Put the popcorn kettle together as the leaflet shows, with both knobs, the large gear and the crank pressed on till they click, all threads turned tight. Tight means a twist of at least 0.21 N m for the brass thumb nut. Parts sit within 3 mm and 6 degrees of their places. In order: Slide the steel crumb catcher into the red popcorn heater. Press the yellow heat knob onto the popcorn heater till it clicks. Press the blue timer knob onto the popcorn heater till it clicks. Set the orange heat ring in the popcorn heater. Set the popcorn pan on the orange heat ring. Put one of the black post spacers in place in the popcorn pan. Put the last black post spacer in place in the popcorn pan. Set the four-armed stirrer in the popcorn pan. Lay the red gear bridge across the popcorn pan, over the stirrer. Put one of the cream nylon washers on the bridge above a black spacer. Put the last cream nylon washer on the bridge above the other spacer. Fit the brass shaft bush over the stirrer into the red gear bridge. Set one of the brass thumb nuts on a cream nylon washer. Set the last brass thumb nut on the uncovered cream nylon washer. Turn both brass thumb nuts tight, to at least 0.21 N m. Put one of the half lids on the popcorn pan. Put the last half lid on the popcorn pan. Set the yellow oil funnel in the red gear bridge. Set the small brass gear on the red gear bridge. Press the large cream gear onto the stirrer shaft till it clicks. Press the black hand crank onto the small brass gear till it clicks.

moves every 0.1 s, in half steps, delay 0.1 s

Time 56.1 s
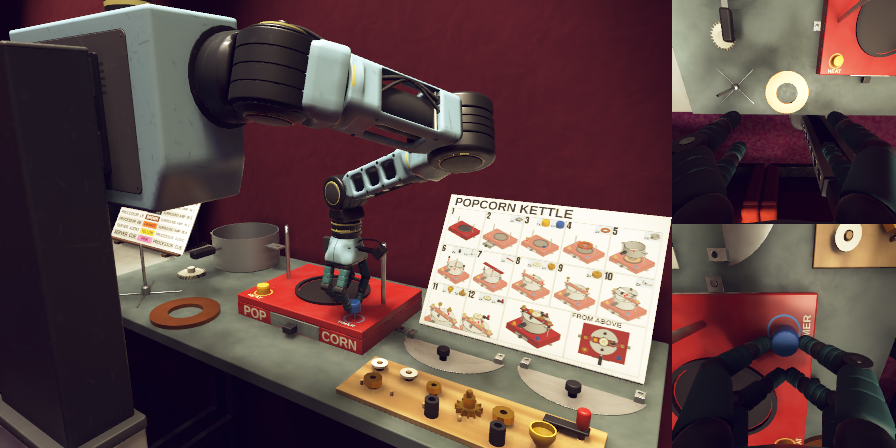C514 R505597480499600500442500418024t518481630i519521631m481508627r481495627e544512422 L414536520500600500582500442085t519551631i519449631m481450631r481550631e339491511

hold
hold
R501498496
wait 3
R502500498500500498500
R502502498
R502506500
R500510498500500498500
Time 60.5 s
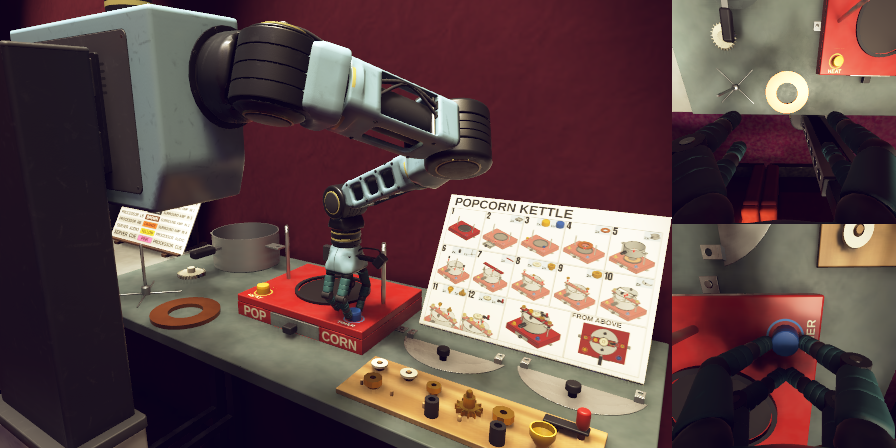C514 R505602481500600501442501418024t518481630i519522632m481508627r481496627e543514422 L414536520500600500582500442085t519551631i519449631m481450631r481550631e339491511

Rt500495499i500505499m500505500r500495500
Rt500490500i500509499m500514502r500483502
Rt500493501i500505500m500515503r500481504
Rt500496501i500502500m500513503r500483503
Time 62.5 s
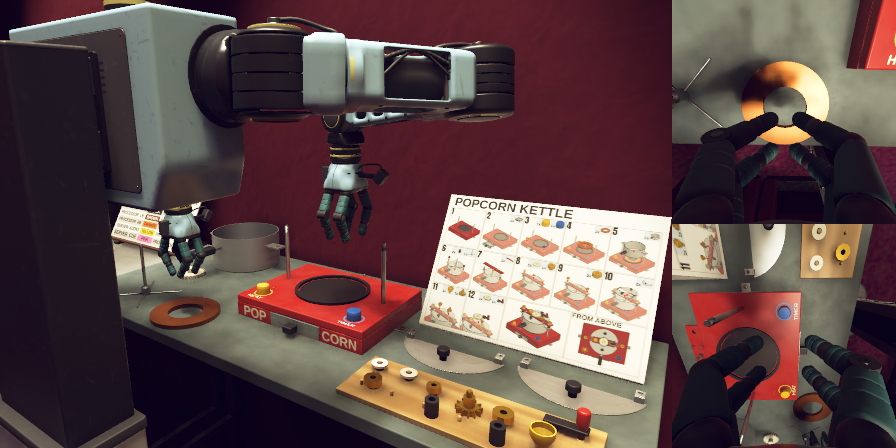C514 R505562481500600500442500418041t518472631i519529631m481527631r481472631e548495418 L413598513499600500582500442010t519515629i519488628m481488628r481512628e347505516

Lm500492503
L499510496
hold
Li500499500r500501500
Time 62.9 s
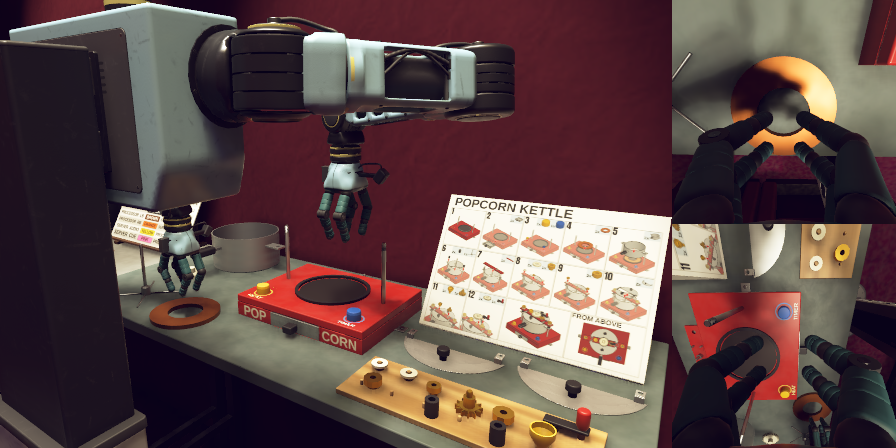C514 R505561480500600500442500418041t518472631i519529631m481527631r481472631e548495418 L412602512500600500582500442023t519520631i519480631m481480631r481520631e348506516

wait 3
L502498498
L503498496
hold
hold
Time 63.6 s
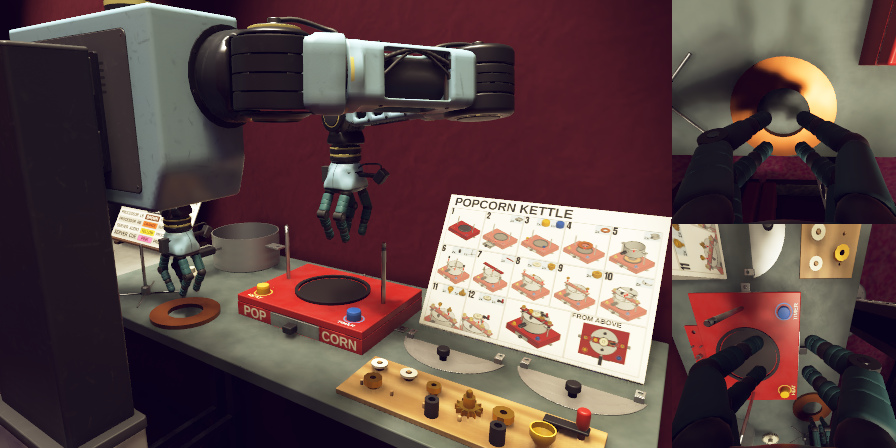C514 R505562480500600500442500418041t518472631i519529631m481527631r481472631e548495418 L413602512500600500582500442024t519520631i519480631m481480631r481520631e348507516

hold
L498518498
L498538500
L496558499
R500498498 L498568500
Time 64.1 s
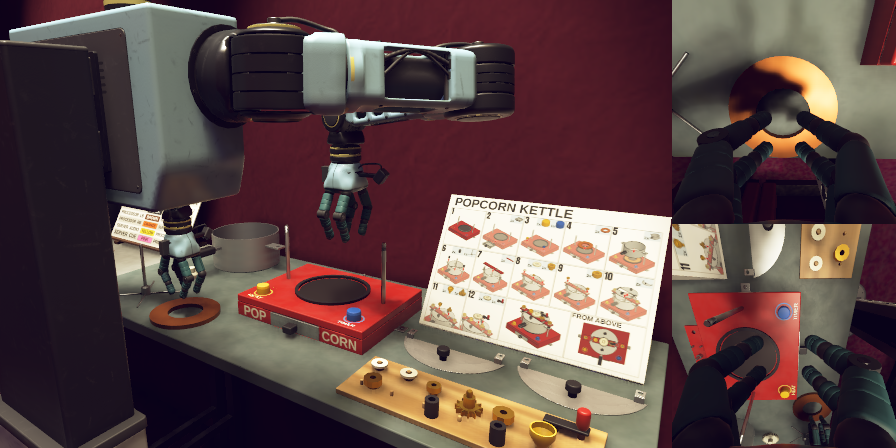C514 R505562480500600500442500418041t518472631i519529631m481527631r481472631e548495418 L412605512500600500582500442024t519520631i519480631m481480631r481520631e349508517

L498562498
L498552498
L498532498
hold
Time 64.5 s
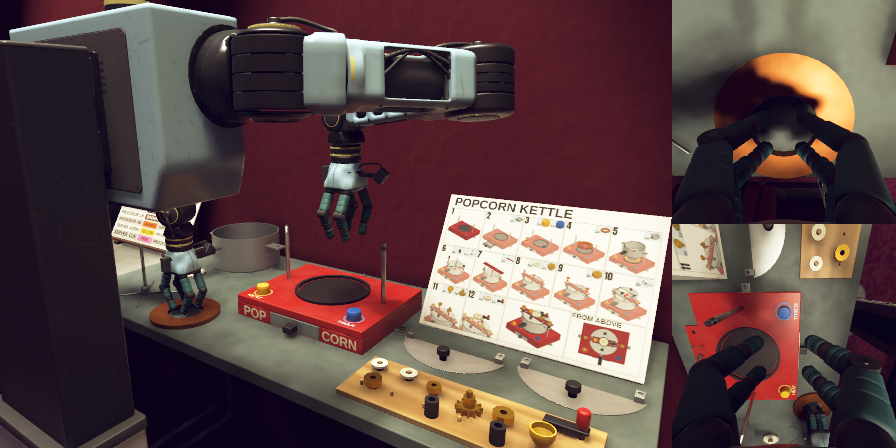C514 R505561481500600500442500418041t518472631i519529631m481527631r481472631e548495418 L412615512500600500582500442024t519520631i519480631m481480631r481520631e353512518

hold
hold
hold
Lt500512500i500487500m500488500r500513500
Lt500516500i500480499m500483500r500521499
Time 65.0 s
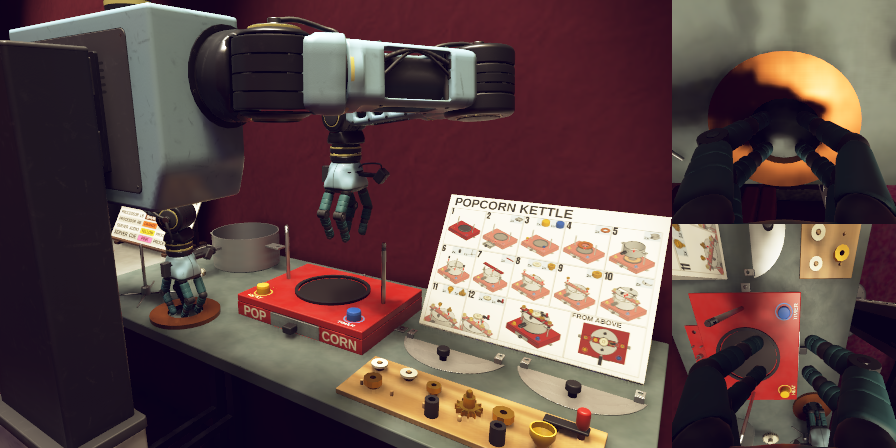C514 R505561480500600500442500418041t518472631i519529631m481527631r481472631e548495418 L412616512500600500582500442024t519520631i519480631m481480631r481520631e353513518

Lt500516500i500478499m500485500r500523499
Lt500513500i500480499m500487500r500520499
Lt500514500i500478499m500485500r500521499
Lt500515500i500475499m500482500r500522499
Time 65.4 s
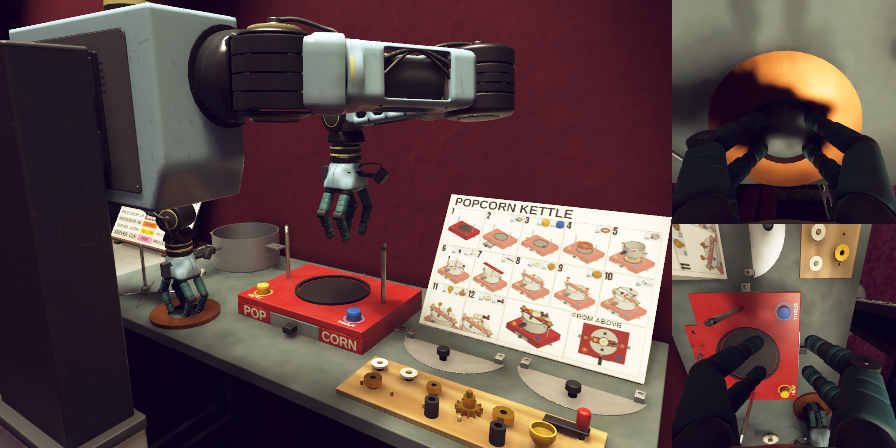C514 R505561481500600500442500418041t518472631i519529631m481527631r481472631e548495418 L412616512500600500582500442037t519528630i519475629m481475629r481528629e353513518

Lt500517501i500473500m500480501r500524500
Lt500518501i500470500m500477501r500525500
Lt500520501i500468500m500475501r500527500
L502496498500500500500t500522500i500466499m500473500r500528499
L505478497t500523500i500464499m500471500r500530499
L511454498t500525500i500461498m500468500r500532499
L529424499t500526500i500459498m500466500r500533499
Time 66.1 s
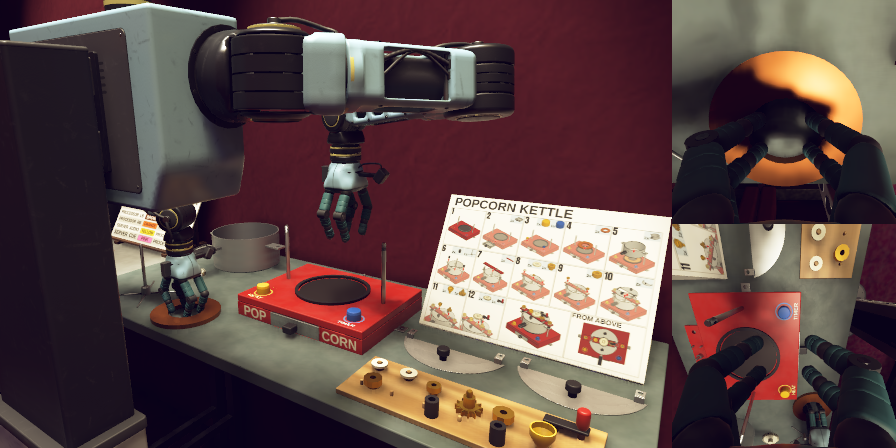C514 R505561481500600500442500418041t518472631i519529631m481527631r481472631e548495418 L413614512500600500582500442038t518529630i519475629m481475629r481529629e352512518

L547404500t500528499i500457497m500464499r500535498
L573392500t500529499i500455496m500462498r500537498
L591390501t500531499i500452495m500459497r500538497
L605392501t500532498i500451494m500457496r500540496e563488537
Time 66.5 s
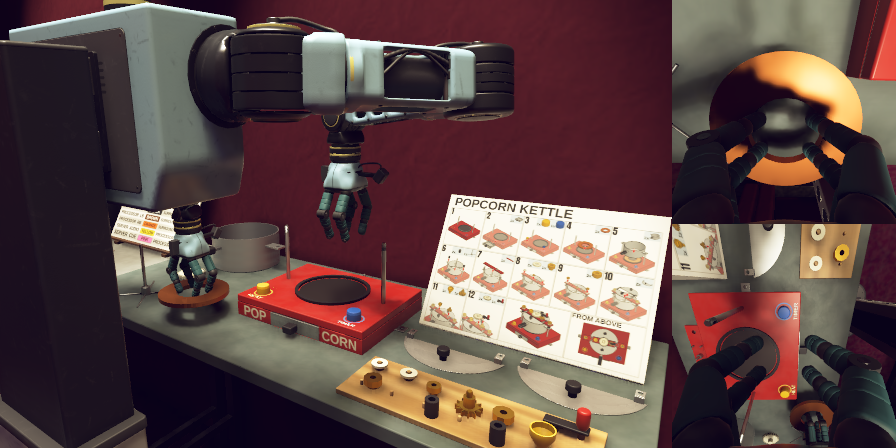C514 R505561480500600500442500418041t518472631i519529631m481527631r481472631e548495418 L421599513500600500582500443038t518529630i519475629m481475630r481529630e354509520

L611394500t501534497i500449493m500455495r500541495e581488540
L613394501t501535497i500448492m500453494r500543495e591484539
L613394501t501537496i500447491m500451493r500544494e595480536
L613394501t501538496i500446490m500449492r500545493
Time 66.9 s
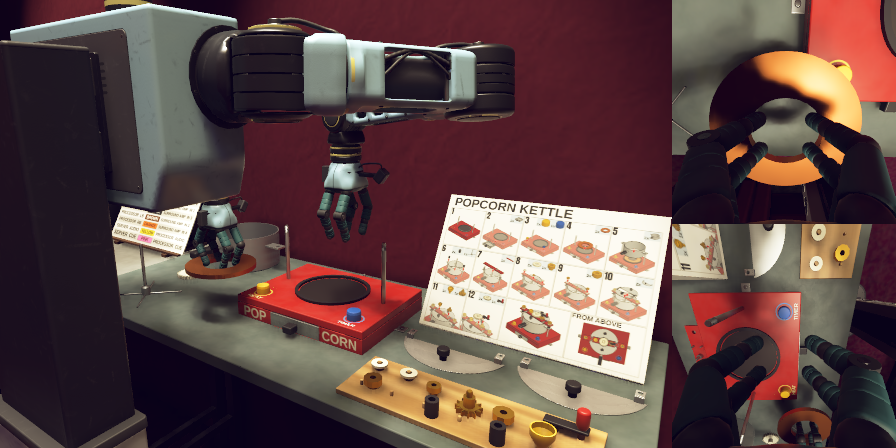C514 R505561481500600500442500418041t518472631i519529631m481527631r481472631e548495418 L439583513500600500582500443038t518529630i519475630m481475630r481528630e366507526

L615396501t502539495m500448491r500546492
L620404500t502540495m500446490r500547492
L628418501r500548491
L636442500r500549491
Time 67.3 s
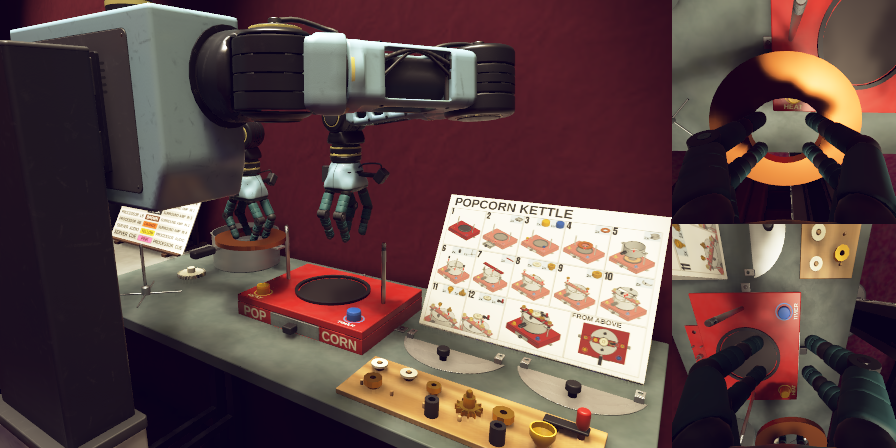C514 R505561481500600500442500418041t518472631i519529631m481527631r481472631e548495418 L457569514500600500582500443038t518529630i519475630m481475630r481528630e383504529

L642466501r500550490
L636494500r500551489
L625518503t503540495
L605550501
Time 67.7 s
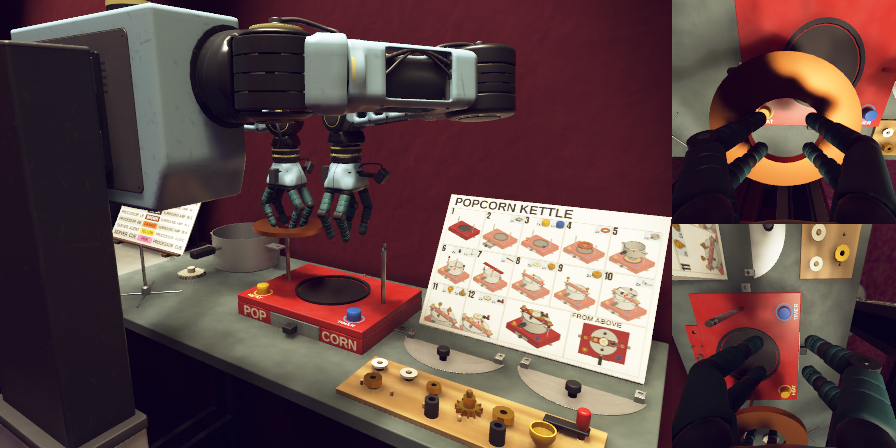C514 R506561480500600500442500418041t518472631i519529631m481527631r481472631e548495418 L478566515499600499582501442038t518529631i519475629m481475630r481529630e403504528

L587580502
L573608502
L564622503
L555626501
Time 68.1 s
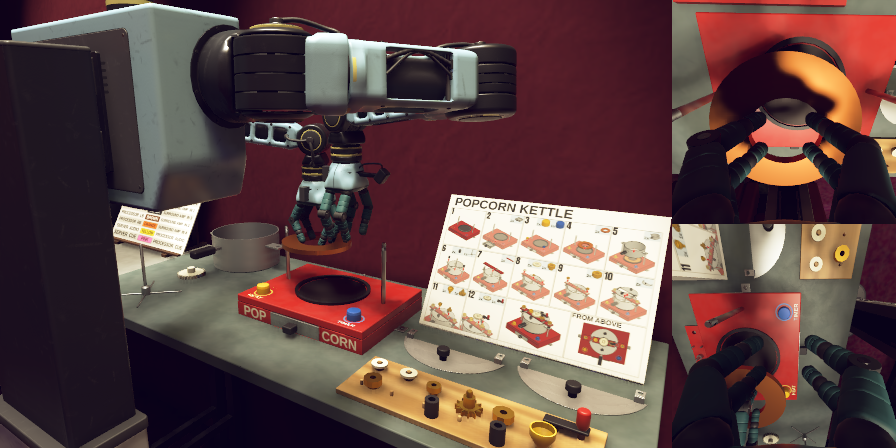C514 R505561480500600500442500418041t518472631i519529631m481527631r481472631e548495418 L493583516499600499582500443038t518529631i519475629m481475630r481529630e417510521

L544620501t504540495
L528602501
L514578500
L504548501
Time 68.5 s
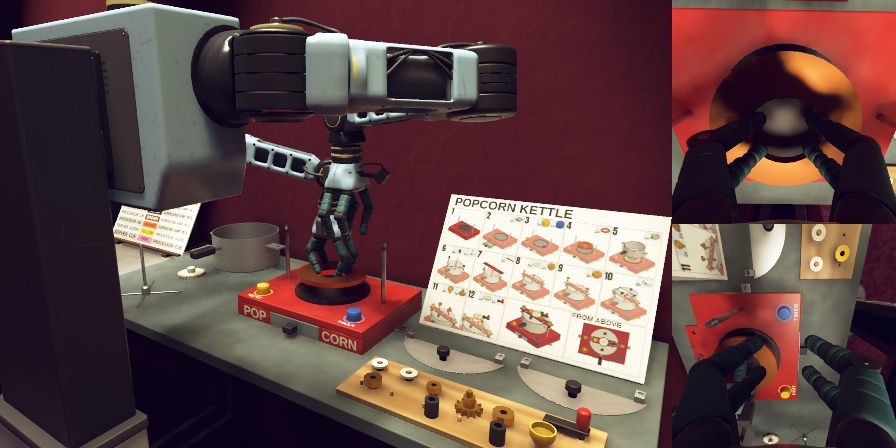C514 R506561480500600500442500418041t518472631i519529631m481527631r481472631e548495418 L498597516499600499582500443038t518529631i519475629m481475630r481529630e425518513

L498524502
Lr500551490
hold
Lt505540495
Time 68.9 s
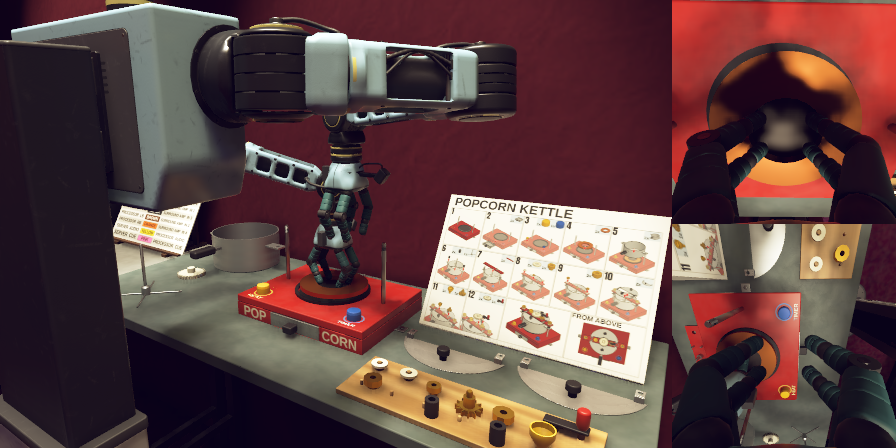C514 R505561480500600500442500418041t518472631i519529631m481527631r481472631e548495418 L498601516500600500582500442038t518529631i519475629m481475630r481529630e426519512

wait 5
L494494499
L492492499
L492494499t506540495
hold
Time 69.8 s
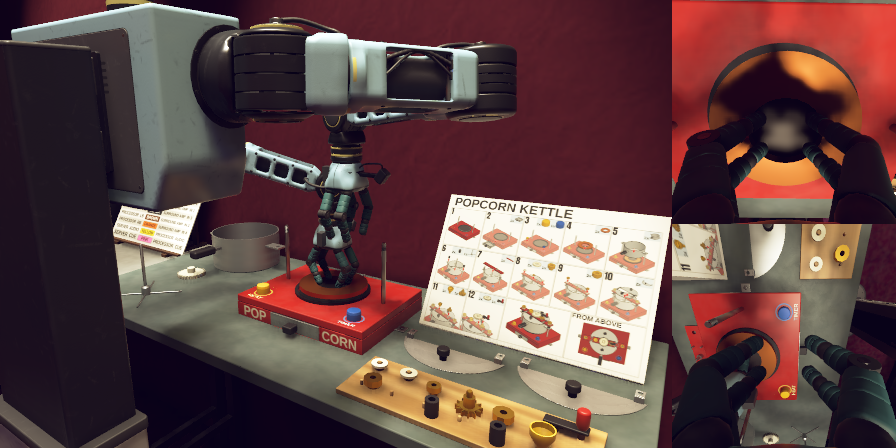C514 R506561480500600500442500418041t518472631i519529631m481527631r481472631e548495418 L498600516500600500582500442038t518529631i519475629m481475630r481529630e425519513

L494500499
L496504499
L496508499
L498508500
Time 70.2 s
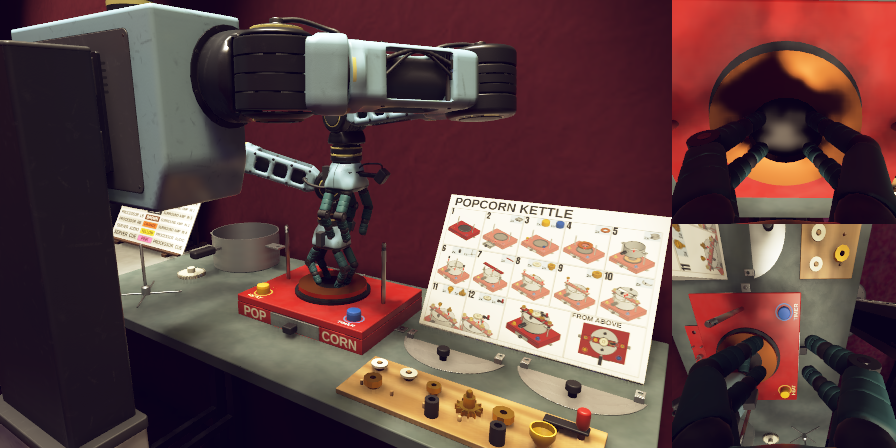C514 R506561480500600500442500418041t518472631i519529631m481527631r481472631e548495418 L497601516500600500582500442038t519529631i519475629m481475630r481529630e425520512

L498510500
L498508498
hold
hold
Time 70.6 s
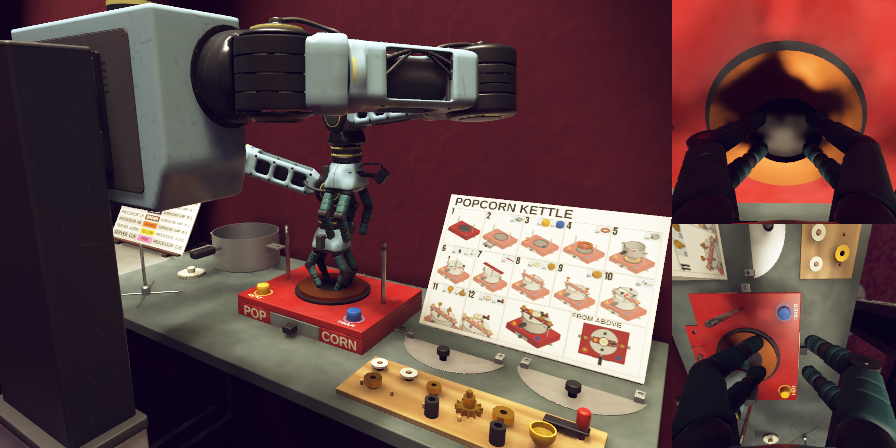C514 R506561480500600500442500418041t518472631i519529631m481527631r481472631e548495418 L497603516500600500582500442038t519529631i519475629m481475630r481529630e425521511

L496498497
hold
Lt505540495
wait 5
Lt502512502i500477502m500476502r500519501
Lt500486500i500508502m500508502r500490501
hold
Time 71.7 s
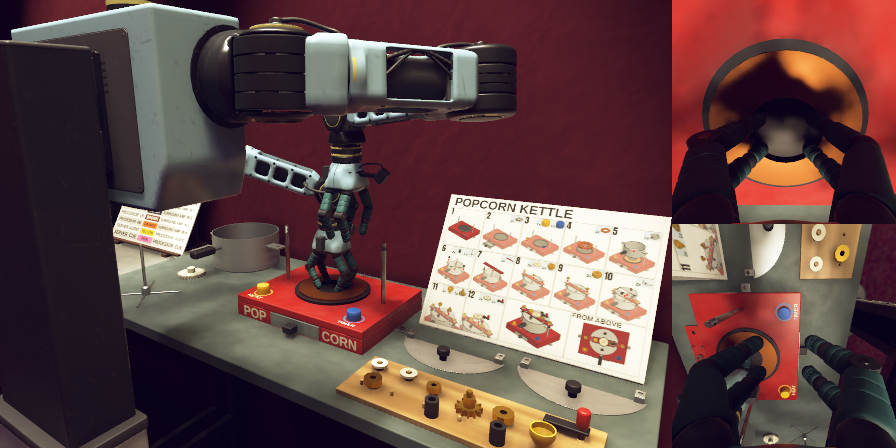C514 R506561480500600500442500418041t518472631i519529631m481527631r481472631e548495418 L497603516500600500582500442038t519528631i519474630m481475630r481528630e425521512

Li500508502m500508502
Li500507500m500507500r500494500
Lt500498500i500501499m500501499
Lm500499499
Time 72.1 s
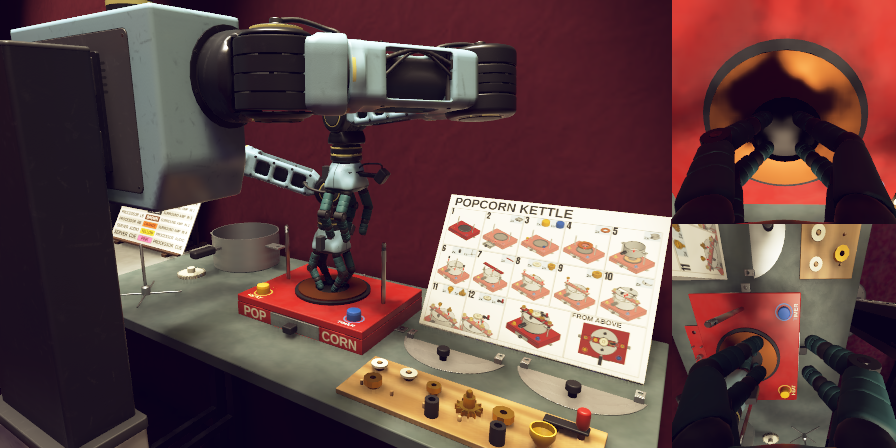C514 R506561480500600500442500418041t518472631i519529631m481527631r481472631e548495418 L497603516500600500582500442017t519515631i519482631m481482631r481519631e425521512

Li500498499
Lm500498500
Li500499500
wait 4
L496498499
hold
hold
L496498499
hold
hold
L496480499t500508500i500496500m500497499r500505499
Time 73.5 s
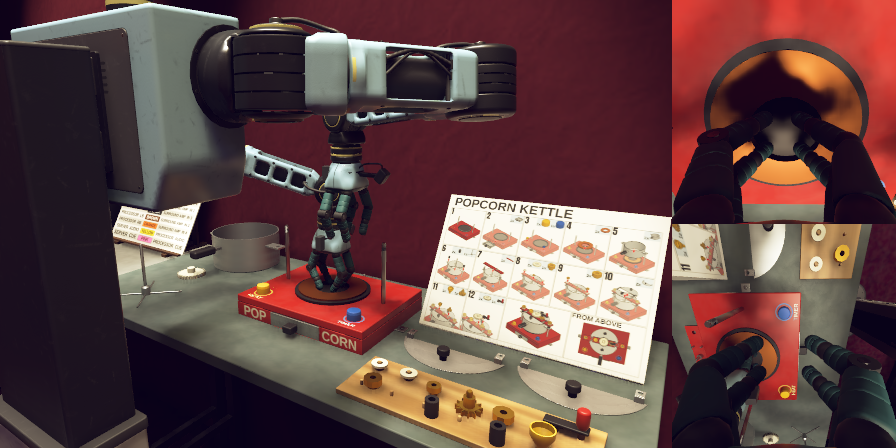C514 R505561480500600500442500418041t518472631i519529631m481527631r481472631e548495418 L497603516500600500582500442018t519515631i519481631m481481631r481518631e425520512

L496462499t500512500i500492500m500492499r500509499
L496448499m500493500r500508500
L496446499
L498458500
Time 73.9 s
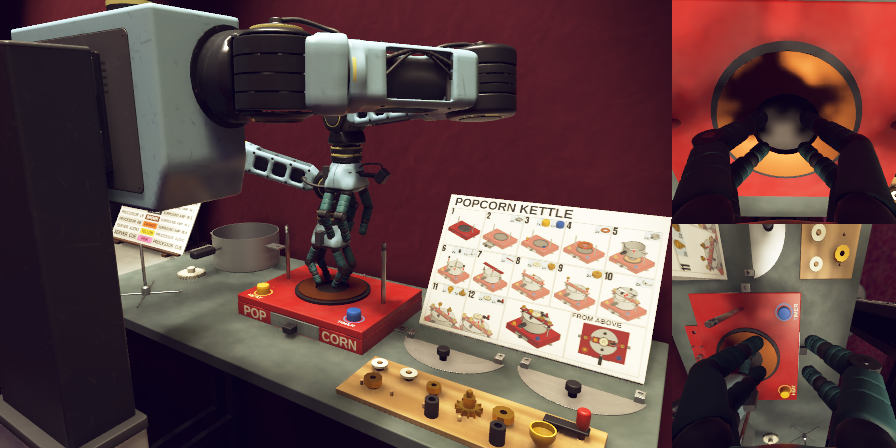C514 R506561480500600500442500418041t518472631i519529631m481527631r481472631e548495418 L497598516500600500582500442035t519526631i519474631m481475631r481526631e423518514

hold
hold
hold
hold
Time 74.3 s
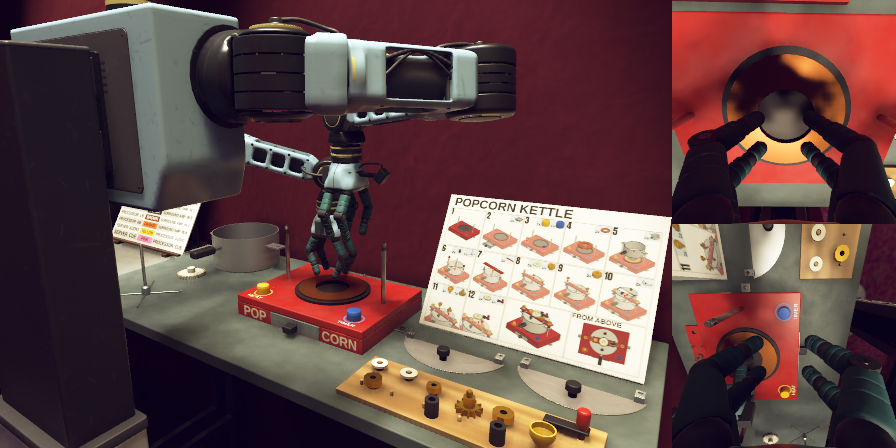C514 R506561480500600500442500418041t518472631i519529631m481527631r481472631e548495418 L497594516500600500582500442038t519527631i519473631m481474631r481527631e423516515

B501500500
B507504500
B518512500
B530519500
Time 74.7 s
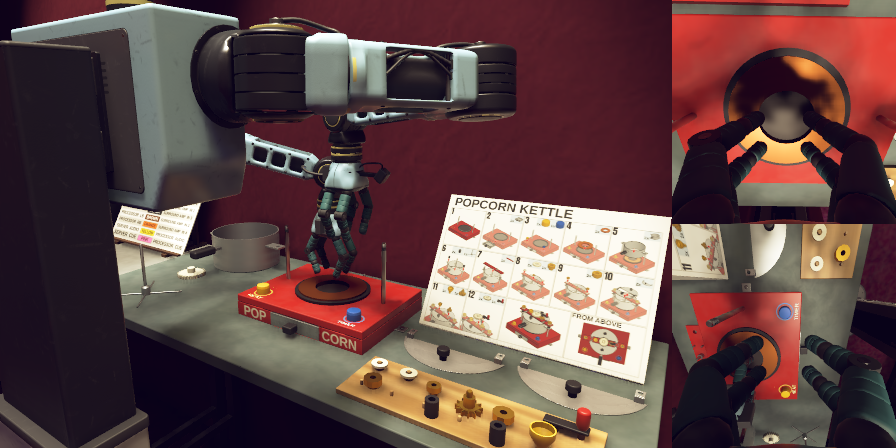C514 R506561482500600500442500418041t518472631i519529631m481527631r481472631e548495422 L497593518500600501582500442038t519527631i519473631m481474631r481527631e424516519

L496504510 B539524500
B542526500
B540525500
B532520500
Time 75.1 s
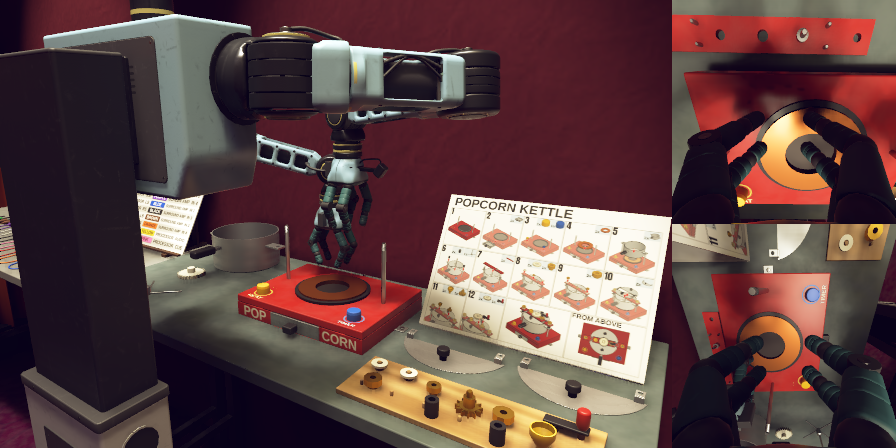C514 R507562507500600499442499418041t518472631i519529631m481527631r481472631e549495441 L498595542500600499582500443038t519527631i519473631m481474631r481527631e425516538

B520513500
hold
hold
hold
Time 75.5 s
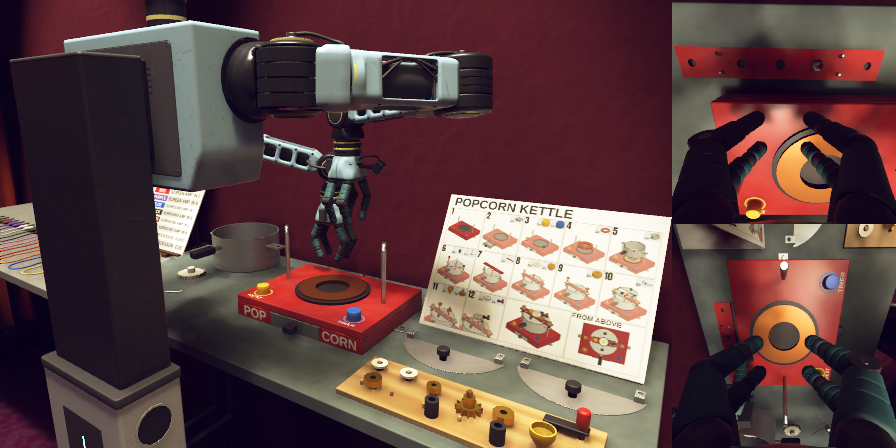C514 R506561509500600500442500418041t518472631i519529631m481527631r481472631e550495446 L498594545500600500582500442038t519527631i519473631m481474631r481527631e424516544

hold
hold
hold
hold
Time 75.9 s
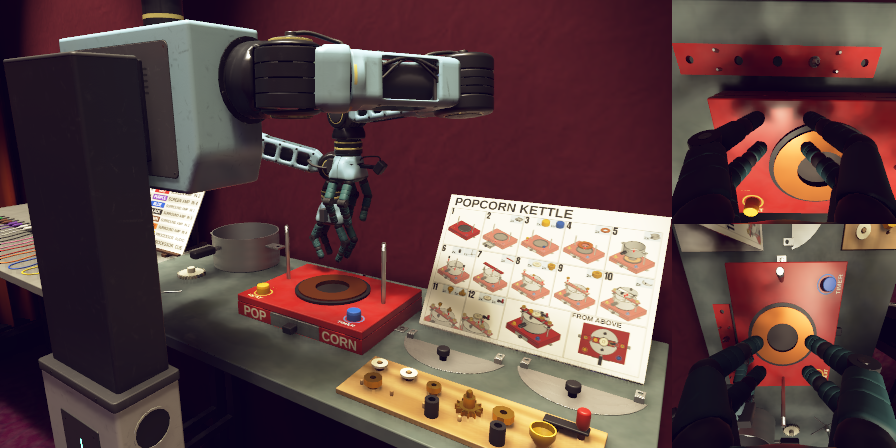C514 R507562509500600499442499418041t518472631i519529631m481527631r481472631e550495447 L498594545500600500582500442038t519527631i519473631m481474631r481527631e425516544

hold
hold
hold
hold
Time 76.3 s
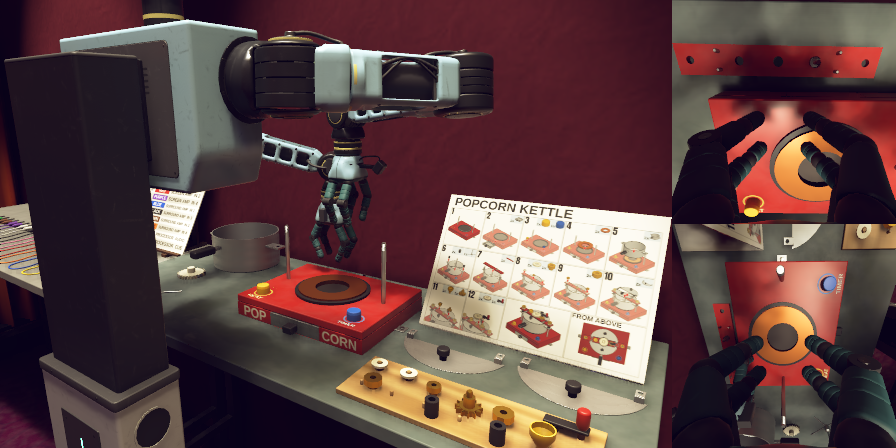C514 R507561509500600500442500418041t518472631i519529631m481527631r481472631e550495446 L498594544500600500582500442038t519527631i519473631m481474631r481527631e425516544

hold
hold
hold
L482494513500490500500
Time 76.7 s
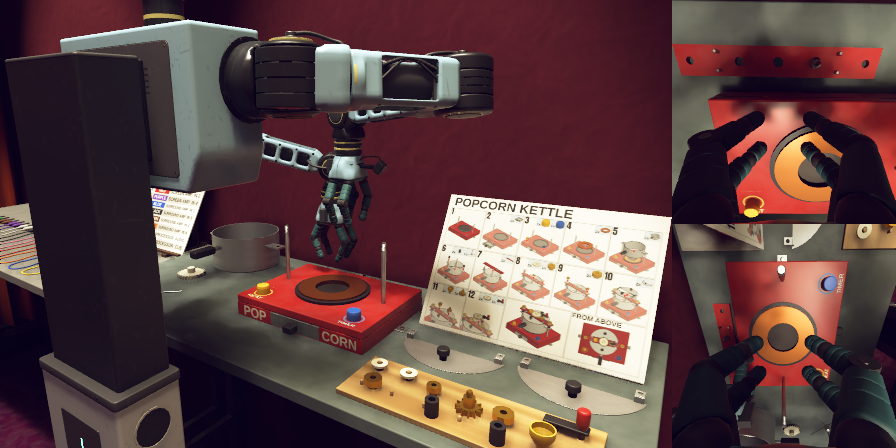C514 R507561509500600500442500418041t518472631i519529631m481527631r481472631e550495447 L498594545500600500582500442038t519527631i519473631m481474631r481527631e425516544

L463488530500476500500
L436482556500460500500
L415476575500446500500
L400472589500436500500
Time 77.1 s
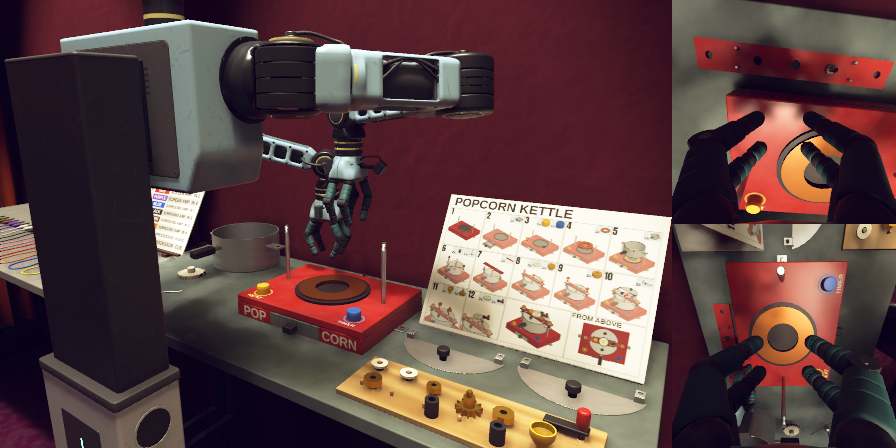C514 R507561509500600500442500418041t518472631i519529631m481527631r481472631e550495446 L489591553500600500592500461038t519527631i519473631m481474631r481527631e417515549

L391470595500430500500
L386468599500428500500
L384468600500426500500
L384468600500426502500
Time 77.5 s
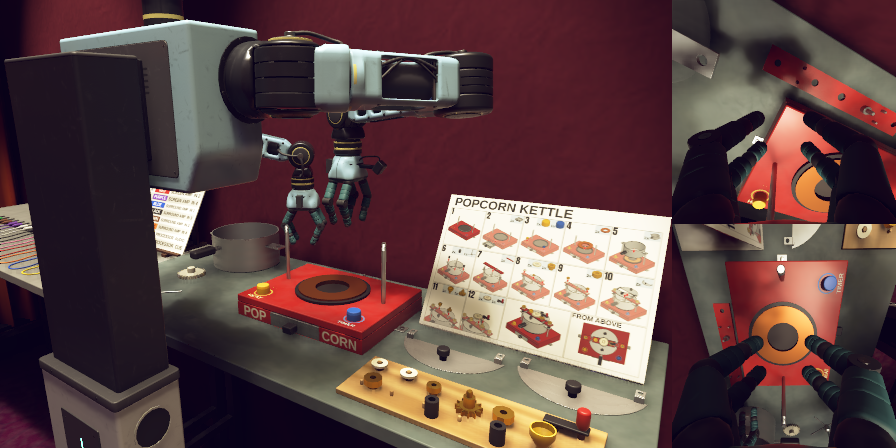C514 R507561509500600500442500418041t518472631i519529631m481527631r481472631e550495446 L474587566501600501600499493038t519527631i519473631m481474631r481527631e401512555

L386468601498426502500
L386468601498426502500
L386468601500426500500
L386468601500426500500
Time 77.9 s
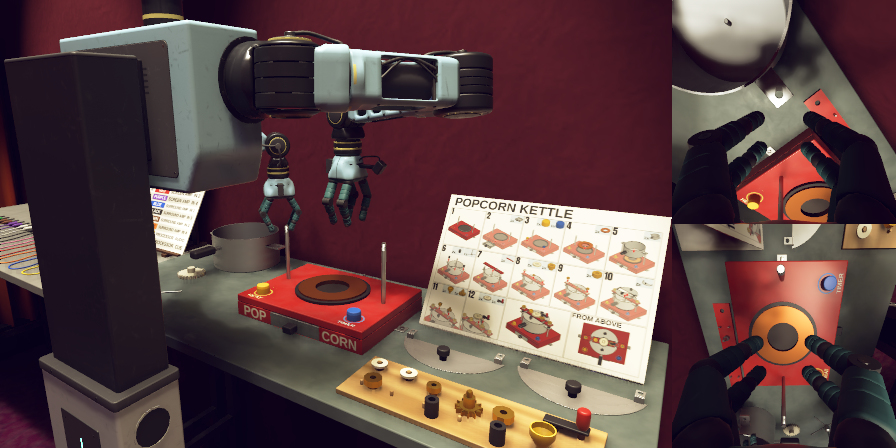C514 R507561509500600500442500418041t518472631i519529631m481527631r481472631e550495446 L457583582501600500595500532038t519527631i519473631m481474631r481527631e386509557

L386468601500426502500
L391468597500428502500
L395470592500432502500
L412474577502442500500
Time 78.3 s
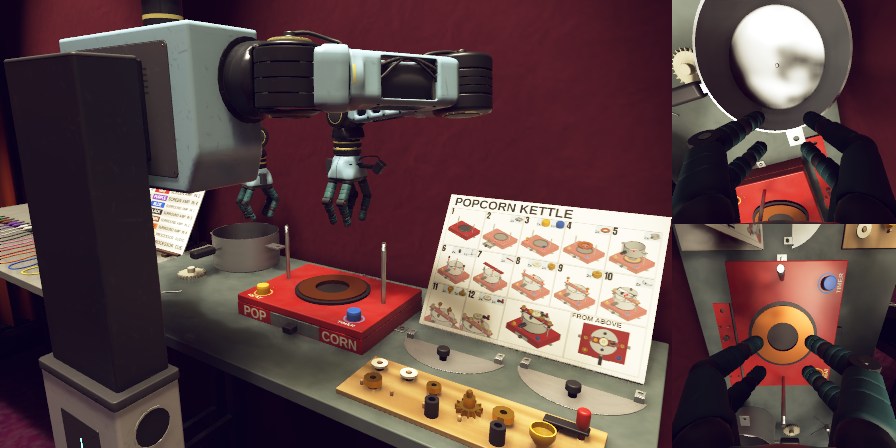C514 R507561509500600500442500418041t518472631i519529631m481527631r481472631e550495446 L440578597500600499576500565038t519527631i519473631m481474631r481527631e377507557

L431480560502456500500
L456486535502472500500
hold
L491496505
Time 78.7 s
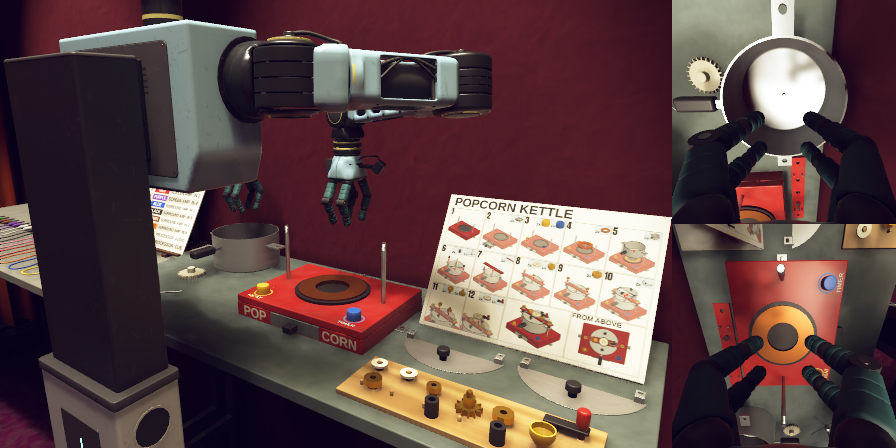C514 R507561509500600500442500418041t518472631i519529631m481527631r481472631e550495446 L431576605501600500561500579038t519527631i519473631m481474631r481527631e373505556

hold
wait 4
L501498496
L503498494
hold
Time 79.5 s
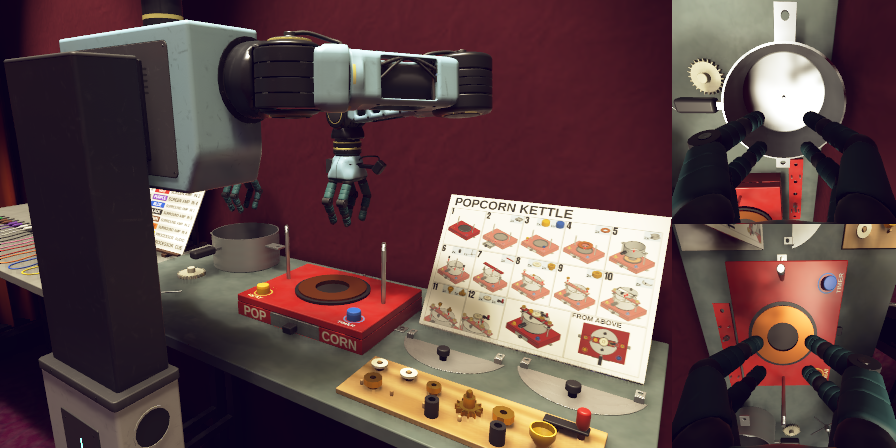C514 R507561509500600500442500418041t518472631i519529631m481527631r481472631e550495447 L431576605500600500561500579038t519527631i519473631m481474631r481527631e373505556

hold
hold
hold
Lt500512500i500489500m500488500r500512500
Lt500524500i500477500m500476500r500524500
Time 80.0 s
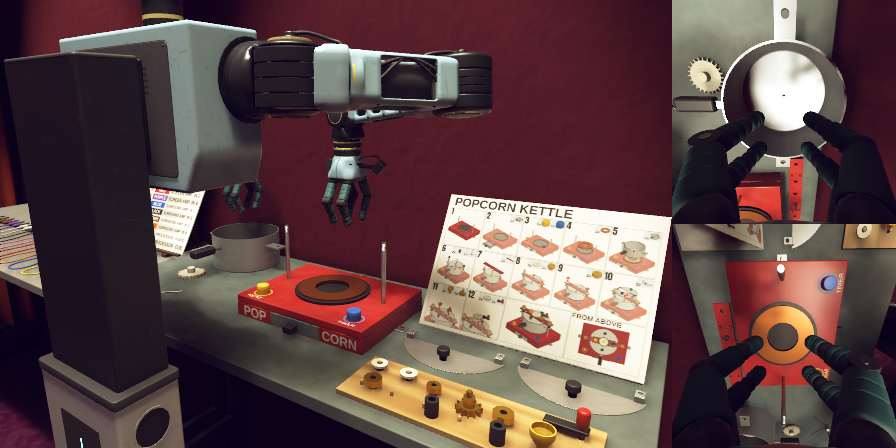C514 R507561509500600500442500418041t518472631i519529631m481527631r481472631e550495447 L431576605500600500561500579041t519529631i519471631m481472631r481528631e373505556

Lt500534500i500466500m500466500r500534500
Lt500536496i500461495m500461495r500539495
Lt500530491i500467491m500467491r500533491
hold
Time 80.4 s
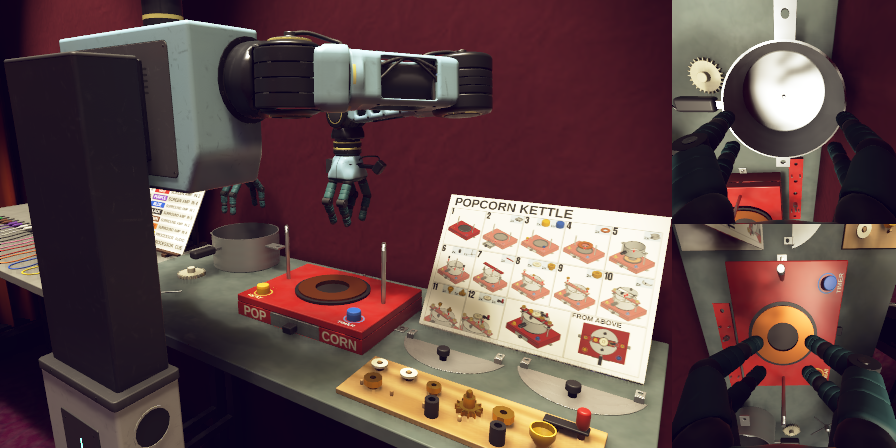C514 R507561509500600500442500418041t518472631i519529631m481527631r481472631e550495447 L431576605500600500561500579112t519570628i519432629m481432629r481568629e373505556

hold
hold
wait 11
L500500498
L500514498
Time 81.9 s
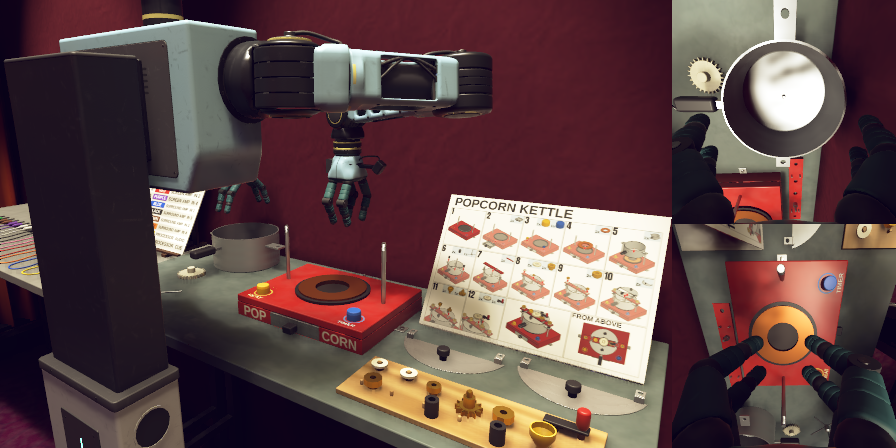C514 R507561509500600500442500418041t518472631i519529631m481527631r481472631e550495447 L431576605500600500561500579112t519579623i519422623m481422623r481579624e373505556

L500532498
L499556496
L501574496500500502500
L499588496
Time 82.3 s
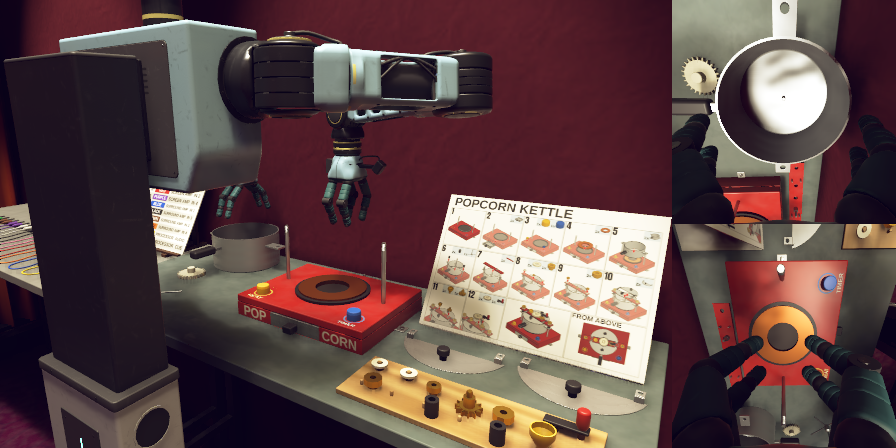C514 R507561509500600500442500418041t518472631i519529631m481527631r481472631e550495447 L431583605500600500561500579112t519579623i519421623m481421623r481579624e375508556

L501594496
L498590498
L499580496
L499564496
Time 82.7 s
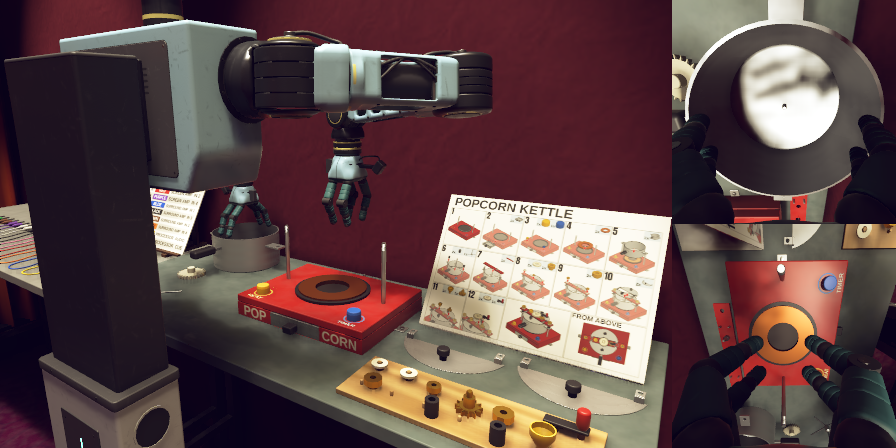C514 R507561509500600500442500418041t518472631i519529631m481527631r481472631e550495447 L431597605499600499561501579112t519579623i519421623m481421623r481579624e380514555

L499548496
hold
L500514498
L500504498
